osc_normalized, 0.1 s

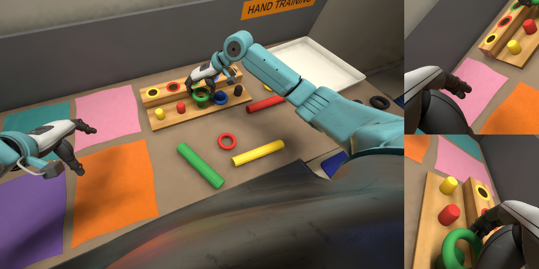R 537 -186 884, 0 0 -100, 58 82 0, 66, tips 15 7 124, 21 88 125, 4 87 125. L 399 197 962, 0 0 -100, -97 26 0, 96, tips 15 12 123, 21 -106 124, 4 -106 125. Base. Head -22 61. Camera 132 -25 1338, 45 -18 -87, -38 -93 0

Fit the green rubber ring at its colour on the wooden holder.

[0.002, 0.002, -0.003, 0.000, 0.000, 0.000, -0.04, 0.000, 0.000, 0.000, 0.000, 0.000, 0.000, 0.000, 0.000, 0.000, 0.000, 0.000, 0.000, 0.000, 0.000, 0.000, -1.00, 0.000, 0.000, 0.000, 0.000, 0.000, 0.000, 0.000, 0.000, 0.000, 0.000, 0.000, 0.000, 0.000, 0.000]
